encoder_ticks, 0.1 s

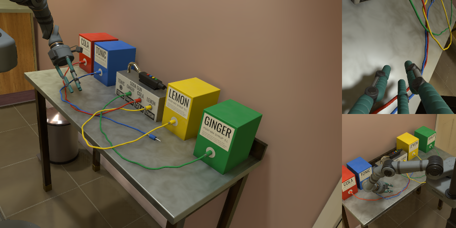R joints -72 32 93 55 164 -84 86, 465 209 42, 5 -74 -67, 5 -67 74, 34. Torso joints 908. Camera -81 -893 605, 65 59 -47, 72 -68 15
1231,2417,3103,2670,3916,1094,3030,34,908

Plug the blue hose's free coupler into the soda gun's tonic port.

1203,2468,3055,2745,3874,1143,3024,34,908
